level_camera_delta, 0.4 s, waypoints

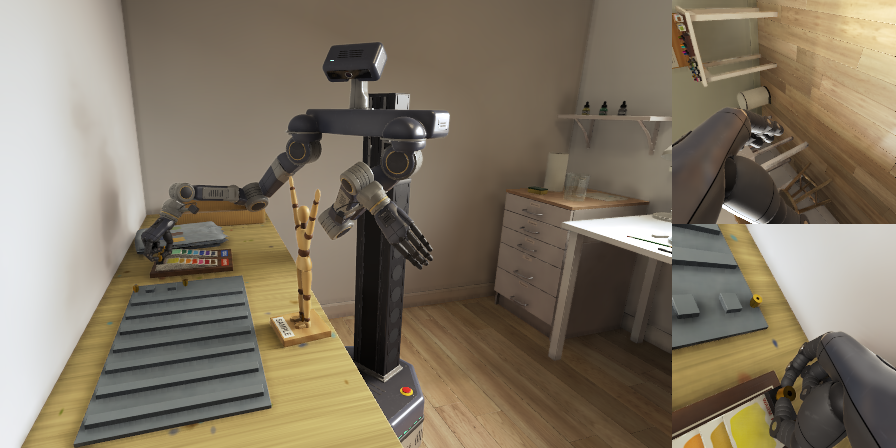R -571 483 1248, 0 100 0, -59 0 -81, 2, tips 16 35 106, 19 60 109, 6 44 64, -10 41 57, -22 41 52. L 205 348 993, 69 65 31, -15 -29 95, 96, tips 15 12 123, 21 -106 124, 4 -106 125, -13 -107 122, -28 -104 102. Base. Camera 533, 0 27 96, 100 -1 0

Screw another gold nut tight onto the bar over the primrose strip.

R499500501500531500498t504522486i505477483m500501499r500502498l500501499 L500500500500500500500 B500500500
